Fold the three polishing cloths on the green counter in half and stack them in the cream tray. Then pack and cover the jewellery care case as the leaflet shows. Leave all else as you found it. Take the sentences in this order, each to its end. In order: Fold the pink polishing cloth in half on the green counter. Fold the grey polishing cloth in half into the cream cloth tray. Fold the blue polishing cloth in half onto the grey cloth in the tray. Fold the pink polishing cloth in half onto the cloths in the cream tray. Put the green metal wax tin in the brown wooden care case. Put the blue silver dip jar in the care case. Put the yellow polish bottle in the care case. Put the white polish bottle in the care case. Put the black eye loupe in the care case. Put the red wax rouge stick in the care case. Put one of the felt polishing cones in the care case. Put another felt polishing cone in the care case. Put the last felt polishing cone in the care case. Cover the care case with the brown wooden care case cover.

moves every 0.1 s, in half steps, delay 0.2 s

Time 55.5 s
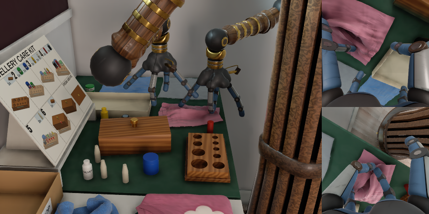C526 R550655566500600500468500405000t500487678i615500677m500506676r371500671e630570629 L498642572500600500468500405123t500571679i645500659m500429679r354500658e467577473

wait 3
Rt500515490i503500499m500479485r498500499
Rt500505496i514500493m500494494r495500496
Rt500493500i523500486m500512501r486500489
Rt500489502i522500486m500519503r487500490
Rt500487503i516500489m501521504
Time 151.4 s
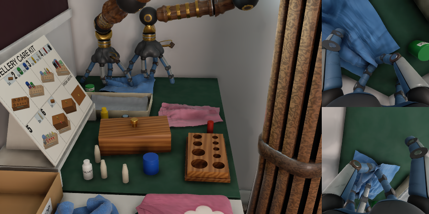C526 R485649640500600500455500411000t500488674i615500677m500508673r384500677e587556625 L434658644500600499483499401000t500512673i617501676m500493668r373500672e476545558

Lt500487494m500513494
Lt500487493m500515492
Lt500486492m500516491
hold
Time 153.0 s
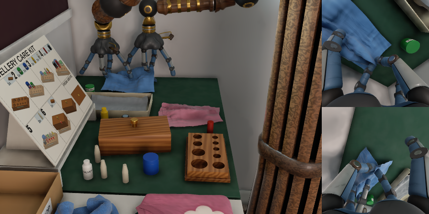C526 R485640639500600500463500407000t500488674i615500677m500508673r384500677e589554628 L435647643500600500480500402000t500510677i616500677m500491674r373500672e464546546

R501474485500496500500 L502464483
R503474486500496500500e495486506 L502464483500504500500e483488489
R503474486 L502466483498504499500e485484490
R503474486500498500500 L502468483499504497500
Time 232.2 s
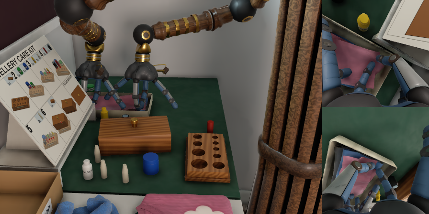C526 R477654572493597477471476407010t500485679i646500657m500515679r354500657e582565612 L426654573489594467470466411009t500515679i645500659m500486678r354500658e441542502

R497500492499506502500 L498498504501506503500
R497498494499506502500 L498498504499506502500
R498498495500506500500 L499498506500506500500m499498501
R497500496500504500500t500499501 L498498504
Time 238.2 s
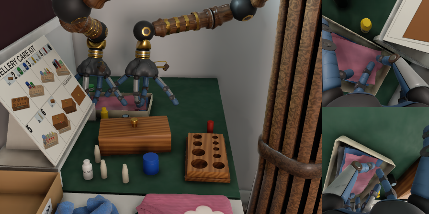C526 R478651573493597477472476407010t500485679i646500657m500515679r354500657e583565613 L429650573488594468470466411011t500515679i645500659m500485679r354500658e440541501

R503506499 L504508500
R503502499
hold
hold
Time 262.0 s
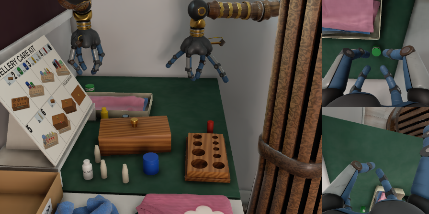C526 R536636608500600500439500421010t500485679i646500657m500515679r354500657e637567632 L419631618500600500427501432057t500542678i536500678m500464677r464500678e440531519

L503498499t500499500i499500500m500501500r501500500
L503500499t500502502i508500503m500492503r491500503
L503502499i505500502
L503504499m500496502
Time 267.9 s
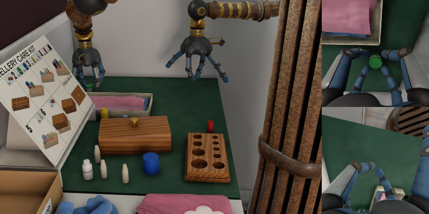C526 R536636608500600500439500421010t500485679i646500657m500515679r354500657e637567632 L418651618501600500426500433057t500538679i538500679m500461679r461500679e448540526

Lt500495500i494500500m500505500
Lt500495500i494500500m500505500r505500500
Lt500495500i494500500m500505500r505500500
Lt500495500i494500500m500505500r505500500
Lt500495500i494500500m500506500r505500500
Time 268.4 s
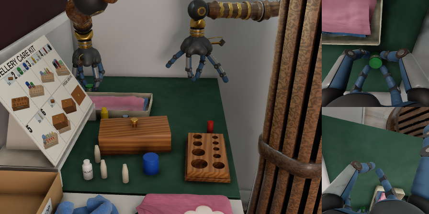C526 R536636608500600500439500421010t500485679i646500657m500515679r354500657e637567632 L418651618501600500426500433046t500533679i533500679m500466679r466500679e447540526

Lt500495500i494500500m500506500r505500500
Lt500499500i494500500m500501500r501500500
Lt500495497i492500496m500508496r508500496
Lt500490494i485500491m500516491r515500492
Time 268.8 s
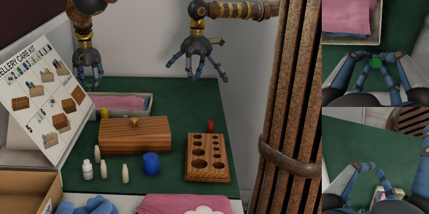C526 R536636608500600500439500421010t500485679i646500657m500515679r354500657e637567632 L418651618501600500426500433036t500528679i527500680m500471680r470500679e447540526

Lr516500492
Lm500514493r515500493
Lm500514493
Lt500490496i486500493r515500493
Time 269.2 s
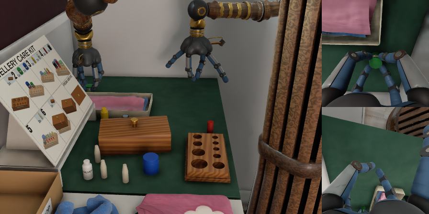C526 R536636608500600500439500421010t500485679i646500657m500515679r354500657e637567632 L418651618501600500426500433034t500527678i525500678m500473678r471500679e448540526

Li485500493m500515493r516500493
Lt500490495r516500492
Li484500492m500516492r517500492
Lt500489495
L503496499t500489495m500517492
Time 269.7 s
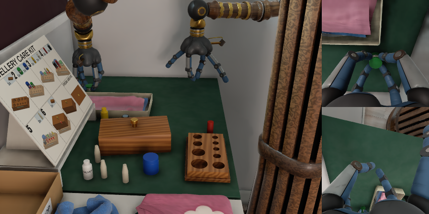C526 R536636608500600500439500421010t500485679i646500657m500515679r354500657e637567632 L418651618501600500426500433034t500526679i525500679m500473678r471500679e448540526

L503488499t500488494i483500491r518500491
L503478499
L503460499501500503500i482500491m500518491r519499491
L504446497e484474492
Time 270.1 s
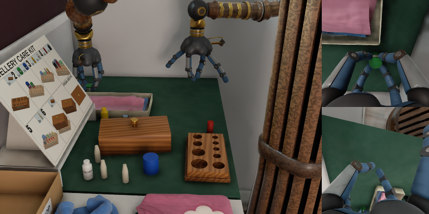C526 R536636608500600500439500421010t500485679i646500657m500515679r354500657e637567632 L418651618501600500426500433034t500526678i525500679m500473678r471500679e447540525

L508438493500498500500i482500490r520500490e480470490
L517436489t500487493i481500489m500520490e480472483
L532440481500494500500e479478471
L547442470500488500500i481500490e478482459
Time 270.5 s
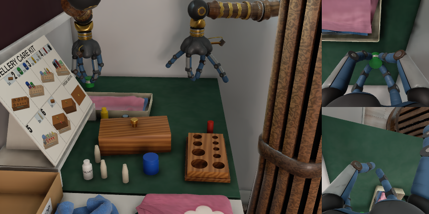C526 R536636608500600500439500421010t500485679i646500657m500515679r354500657e637567632 L419640618499600500427500432034t500526678i525500678m500473678r471500678e443535521

L560452463499486497500e483490455
L561462460499486497500e487496460
L560476461498486499500
L557486464498486499500
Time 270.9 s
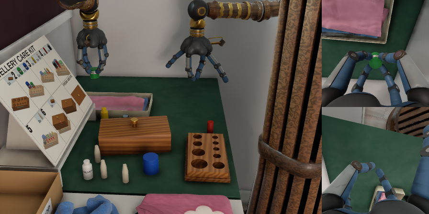C526 R536636608500600500439500421010t500485679i646500657m500515679r354500657e637567632 L428628612499600501432500427033t500526678i525500678m499473678r471500678e437530510

L557490464499486497500
L555490463499486497500
L556490461498486499500e498506474
L557492460498486499500r521500489e499506475
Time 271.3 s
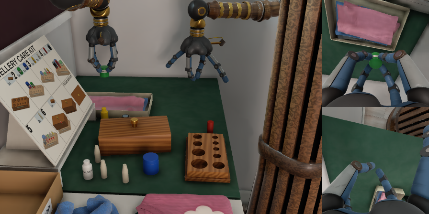C526 R536636608500600500439500421010t500485679i646500657m500515679r354500657e637567632 L439624605499600501439500421033t500526678i525500678m499473678r471500678e436532501

L560492459500486500500e500510473
L560492459500486500500
L560494457498484499500
L560494457499484497500
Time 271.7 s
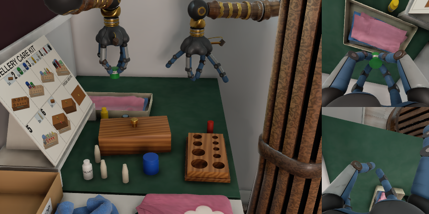C526 R535636608500600500439500421010t500485679i646500657m500515679r354500657e637567632 L452622595499600501449500414033t500526678i525500678m500473678r471500678e435533493

L561494455499484497500
L564494454498482499500e507516477
L564496454498482499500e508516480
R503500499 L562496453500482500500e510522476
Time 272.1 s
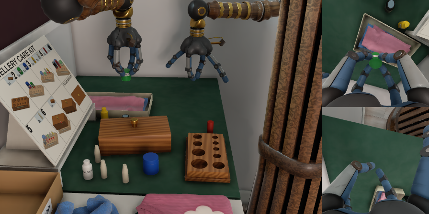C526 R536636608500600500439500421010t500485679i646500657m500515679r354500657e637567632 L465621586500600501460501408033t500526678i525500678m500473678r471500678e437538486

L566498451500482500500e512526477
L566496451498482499500
L561498455498482499500
L552498460498484499500
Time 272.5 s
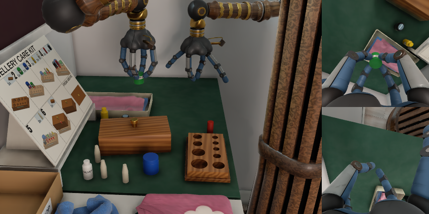C526 R536637608500600500439500421010t500485679i646500657m500515679r354500657e637568632 L479621575499600501474501403033t500526678i525500678m500473678r471500678e439543479

L540500471498490499500
L523498482500494500500
L514498491
L505498498498500499500
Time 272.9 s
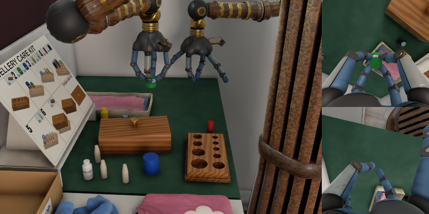C526 R536637608500600500439500421010t500485679i646500657m500515679r354500657e637567632 L489621567499600501485500401033t500526678i525500678m500473678r471500678e442548475

hold
hold
B500500501
B498500508
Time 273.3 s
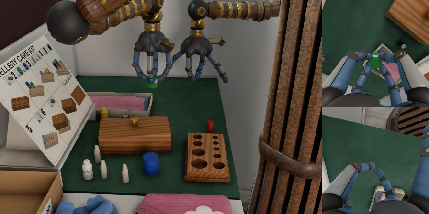C526 R535637608500600500439500421010t500485679i646500657m500515679r354500657e637567632 L491621566500600500486500401033t500526678i525500678m500473678r471500678e442548474

B493499522
L502498496 B489498538
B485498551
B482498561
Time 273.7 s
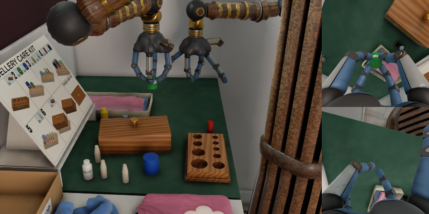C526 R533637606500600500442500419010t500485679i646500657m500515679r354500657e634567632 L490621562500600500489500401033t500526678i525500678m500473678r471500678e444548469

B480497567
B480497569
B481497567
B483497561
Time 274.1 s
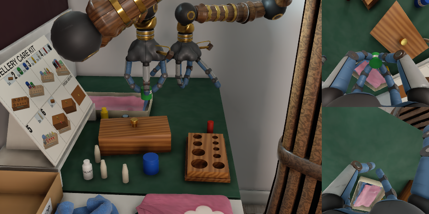C526 R520636586500600500457500410010t500485679i646500657m500515679r354500657e615568631 L486621535500600500507500400033t500526678i525500678m500473678r471500678e457548436

B485498552
B489499539
B493499525
hold
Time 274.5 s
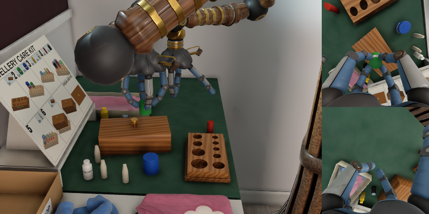C526 R511636564500600500475500403010t500485679i646500657m500515679r354500657e596567625 L487621508500600500526500403033t500526678i525500678m500473678r471500678e477548405

R501500503
Lt499487494i482500491r522499489
hold
hold
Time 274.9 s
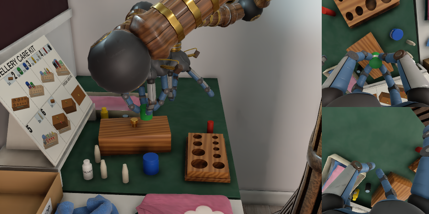C526 R510637559500600500479500402010t500485679i646500657m500515679r354500657e591567624 L488621502500600500530500405033t500526678i525500678m500473678r471500678e483548398

hold
hold
hold
hold
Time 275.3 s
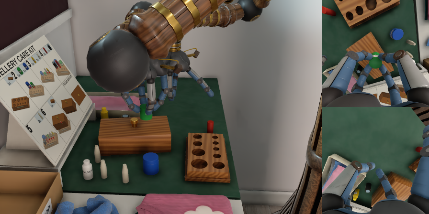C526 R510637559500600500479500402010t500485679i646500657m500515679r354500657e591567624 L487621502500600500530500405033t500526678i525500678m500473678r472500678e483548398

hold
R504498502 L503498504 B500500501
R504498505 L502498505 B499500503
R504498509500502500500 L502498510500502500500 B499500505
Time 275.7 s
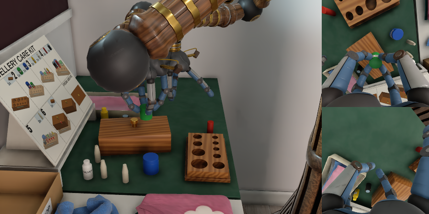C526 R509637559500600500479500402010t500485679i646500657m500515679r354500657e591567624 L487621502500600500530500405033t500526678i525500678m500473678r472500678e482548398

R505498512500504500500 L503498513500504500500 B498500506
R506500514500504500500 L501498516500504500500 B497500508
R509500518500504500500 L499498520500504500500 B497500510
R510498521500504500500 L500498522500504500500 B497500511
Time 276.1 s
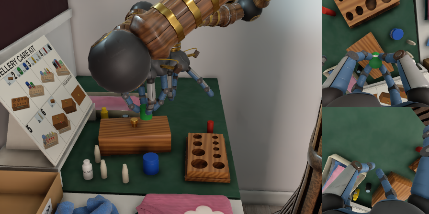C526 R509636559500600500479500402010t500485679i646500657m500515679r354500657e591567624 L487621502500600500530500405033t500526678i525500678m500473678r472500678e483548398

R509498522500504500500 L498498526501504503500 B496500513
R508500524500506500500 L498498530501506503500t499487494m498520490r521500489 B496499514
R510498525500506500500 L497498532500506500500 B496499516
R512498529500506500500 L498498535500506500500 B495500517
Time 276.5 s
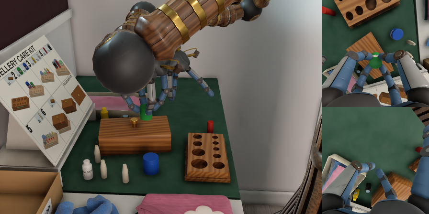C526 R509637559500600500479500402010t500485679i646500657m500515679r354500657e591567624 L487621502499600500530500405033t500526678i525500678m500473678r472500678e485549398

R512498533500508500500 L497498537502508501500 B494500518
R510498532500508500500 L496498538502508501500 B494500519
R512498533502508501500 L497498541500508500500 B494499521
R513500536502508501500 L496498543500508500500 B494499522
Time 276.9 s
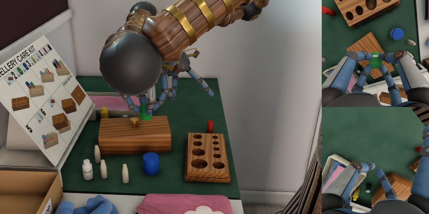C526 R510636559500600500479500402010t500485679i646500657m500515679r354500657e591567625 L487621502500600500530500405033t500526678i525500678m499473678r472500678e488549398

R512500538500508500500 L495498545500508500500 B493500522
R513500540500510500500 L496498547502510501500 B493500522
R514498539500510500500 L497498546502510501500 B493499523
R514498539500508500500 L497498546501508503500 B493499524
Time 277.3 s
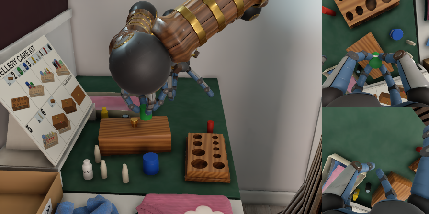C526 R509637559500600500479500402010t500485679i646500657m500515679r354500657e590567625 L487621502500600499530499405033t500526678i525500678m499473678r472500678e492549398

R513498540500508500500 L496498547501508503500e476492551 B493500524
R513498540500510500500 L494498546500510500500 B493500524
R513498540500510500500 L494498546500510500500 B493499524
R513500540500510500500 L494498546502510501500 B493499524
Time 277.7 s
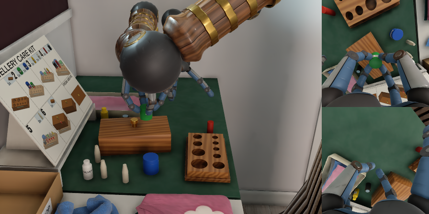C526 R509637559499600500479500402010t500485679i646500657m500515679r354500657e590566625 L487621502499600500530500405033t500526678i525500678m499473678r472500678e497549398

R514500539501510498500 L496498547502510501500 B493500523
R512498538501508498500 L496498547502508501500 B493500523
R513498536500508500500 L495498545502508501500 B494499523
R513498536502508501500 L495498540500508500500 B494499522
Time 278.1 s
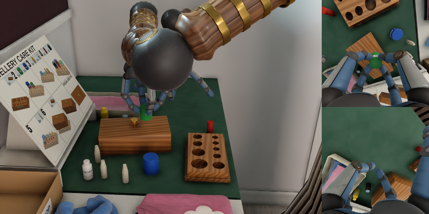C526 R509637559500600500479500402010t500485679i646500657m500515679r354500657e590565625 L487621502500600500530500405033t500526678i525500678m499473678r472500678e502548398

R511498535502508501500 L495498540500508500500 B494500521
R510498532500508500500 L495498540502508501500e483490541 B494500520
R511498531500508500500 L497498537502508501500 B494500519
R510498528500508500500 L497498532502508501500 B494499518
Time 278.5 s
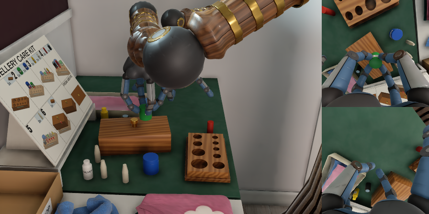C526 R509637559499600500479500402010t500485679i646500657m500515679r354500657e589564626 L487621501500600500530500405033t500526678i525500678m499473678r472500678e507547399

R509498527500506500500 L498498530502506501500 B495499517
R510498525500506500500 L496498529500506500500 B496500516
R507500522500506500500 L497500528500506500500t499487493m500520490r522500488 B496500514
R506500519 L498500521 B496500512
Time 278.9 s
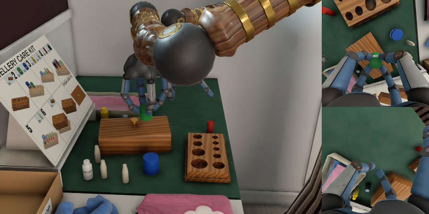C526 R509636558499600500480500402010t500485679i646500657m500515679r354500657e589564626 L487621501500600500531500405033t500526678i525500678m499473678r472500678e511546399

R507498517502504501500 L500498518501504503500 B497500511
R506496514502504501500 L499496515 B497500509
R504498509501504498500 L500498513500502500500 B498500508
R503498506 L502498510500502500500 B498500506
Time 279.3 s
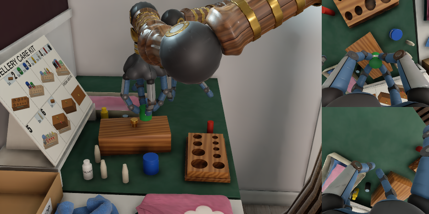C526 R509637558499600500480500402010t500485679i646500657m500515679r354500657e589563626 L487621501499600500531500405033t500526678i525500678m500473678r472500678e514545400

R503498504 L500498504 B499500504
R503498504 L499498502
hold
L503498499500502500500
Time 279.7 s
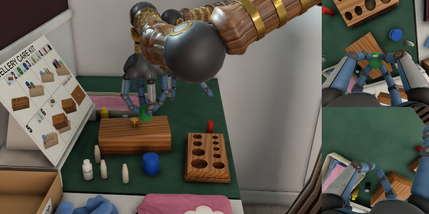C526 R509637558500600500480500402010t500485679i646500657m500515679r354500657e588563626 L487621501499600500531500405033t500526678i525500678m500473678r472500678e516545400

hold
hold
L507498495500498500500
L516498490500494500500
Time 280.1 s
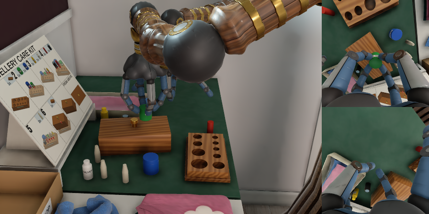C526 R509637558500600500480500402010t500485679i646500657m500515679r354500657e588563626 L487621501499600500531500405033t500526678i525500678m500473678r472500678e516545401

L528500485500490500500
L541504478500488500500
L550506474500484500500
L557508473501482498500
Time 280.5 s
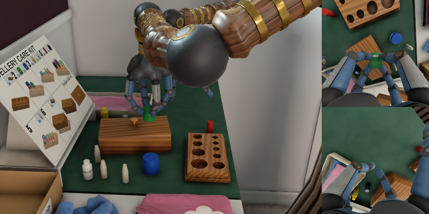C526 R509637558500600500480500402010t500485679i646500657m500515679r354500657e588563626 L491621499499600500536500407033t500526678i525500678m500473678r472500678e517546399

L556512475501482498500e525524473
L556514475500482500500e524522474
L556514475500484500500
L555514477498486499500
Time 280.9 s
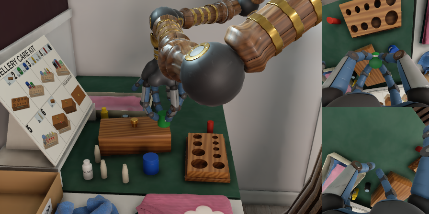C526 R509636558500600500480500402010t500485679i646500657m500515679r354500657e588563626 L502623494500600500546500411033t500526678i525500678m500473678r472500678e523552392

L554516478498486499500
L554522478501486498500
L554526478501486498500
L553526480498486499500e529524483
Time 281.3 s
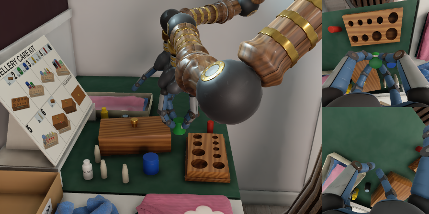C526 R509637558500600500480500402010t500485679i646500657m500515679r354500657e588563626 L515627489500600500558500418033t500526678i525500678m500473678r472500678e529558386

L547526484498490499500e523518487
L539524486500492500500e522516489
L528518490500494500500
L519510494
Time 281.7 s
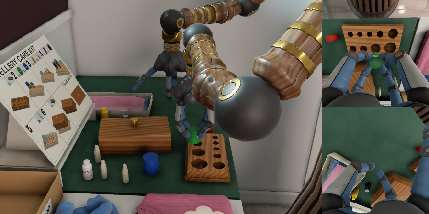C526 R509637558500600500480500402010t500485679i646500657m500515679r354500657e588563626 L525633485500600500565500424033t500526678i525500678m500473678r472500678e536564382

L509504496
hold
L501498498500498500500
hold
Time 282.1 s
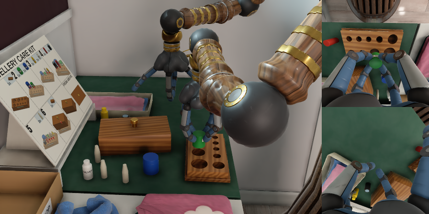C526 R509637558500600500480500402010t500485679i646500657m500515679r354500657e588563626 L528636484500600500566500425033t500526678i525500678m500473678r472500678e539566381

L503498499500500500500
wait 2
L500500496
L501500494
hold
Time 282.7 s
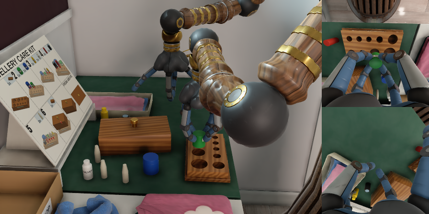C526 R509637558500600500480500402010t500485679i646500657m500515679r354500657e588563626 L528635484500600500567500426033t500526678i525500678m500473678r472500678e539566381

hold
hold
L501502498
L503504499
L503508499
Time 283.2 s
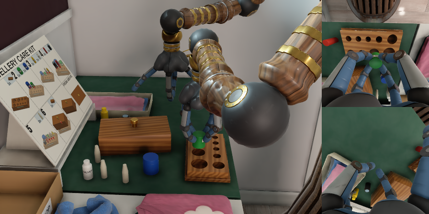C526 R509637558500600500480500402010t500485679i646500657m500515679r354500657e588563626 L528636484500600500567500426033t500526678i525500678m500473678r472500678e539566380

L502512501t499487493i483500491m499520490
L504514502t499487493
L504512502t499487493
L502512501t499487493
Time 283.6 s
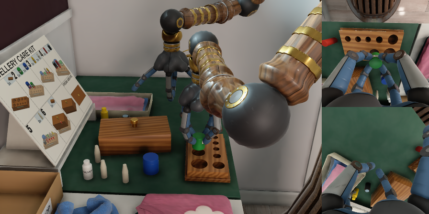C526 R509637558500600500480500402010t500485679i646500657m500515679r354500657e588563626 L528638484500600500567500426033t500526678i525500678m500473678r472500678e540566381

L502512501t499487494
L502510501t499487494
hold
L501500498t499487493
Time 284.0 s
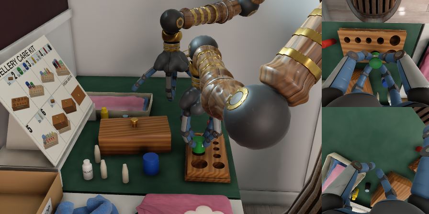C526 R509637558500600500480500402010t500485679i646500657m500515679r354500657e588563626 L529641485500600500567500426033t500526678i525500678m500473678r472500678e540567381

L501500498502498501500t499487493
Lt499487493
Lt499487493
L503498499t499487494
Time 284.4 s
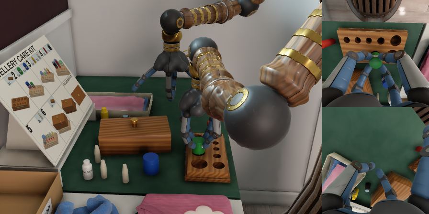C526 R509637558500600500480500402010t500485679i646500657m500515679r354500657e588563626 L528642485500600500567500426033t500526678i525500678m500473678r472500678e541568381

L504500500t499487494
Lt499487494
L503502499t499487493
L503506499t499487493
L503508499t499487493
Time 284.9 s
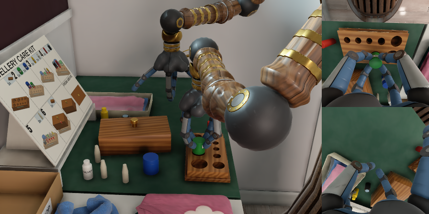C526 R509637558500600500480500402010t500485679i646500657m500515679r354500657e588563626 L529642485500600500568500426033t500526678i525500678m500473678r472500678e541568382

L501506498t499487493
L502506496t499487494
L504506497t499487494
L503506499t499487494
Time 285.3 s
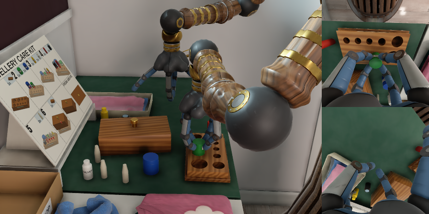C526 R509637558500600500480500402010t500485679i646500657m500515679r354500657e588563626 L529644485500600500568500426033t500526678i525500678m500473678r472500678e541568382

L501506498t499487493
L502506496t499487493
L502506496t499487493
L501506498t499487494
